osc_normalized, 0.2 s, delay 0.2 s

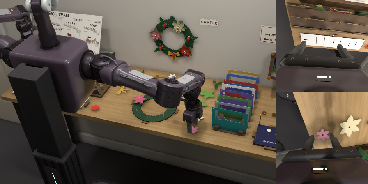R 266 -521 32, 0 1 -100, 99 -14 0, 55. L 373 422 209, 0 0 -100, 0 -100 0, 110. Base. Camera -967 -913 1242, 70 38 -60, 39 -91 -11

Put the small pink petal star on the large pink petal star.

[0.009, 0.015, 0.002, 0.000, 0.000, 0.000, -0.01, 0.000, 0.000, 0.000, 0.000, 0.000, 0.000, -1.00, 0.000, 0.000, 0.000]
